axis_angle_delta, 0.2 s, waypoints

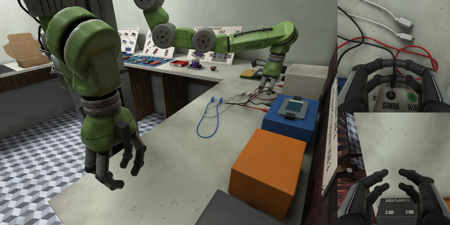R 436 -308 960, 0 0 -100, 0 100 0, 21, tips 18 -19 147, 18 19 147, -18 19 147, -18 -19 147. L 539 427 889, -11 0 -99, -10 99 1, 0, tips 18 7 131, 18 -6 131, -18 -11 129, -18 11 129. Base. Camera 695 -443 1244, -57 66 -48, 78 63 -7

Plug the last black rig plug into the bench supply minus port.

right position: 0.0 0.0 0.0; gripper: 2.1; thumb: 0.0 0.0 0.0; index: 0.0 0.0 0.0; middle: 0.0 0.0 0.0; ring: 0.0 0.0 0.0
left position: 0.8 0.0 0.1; rotation: 0.50 -0.68 -0.54 0.1; thumb: 0.0 -1.8 -1.5; index: 0.0 2.6 -2.2; middle: 0.0 2.4 -1.7; ring: 0.0 -2.4 -1.7
base: 0.0 0.0 0.0
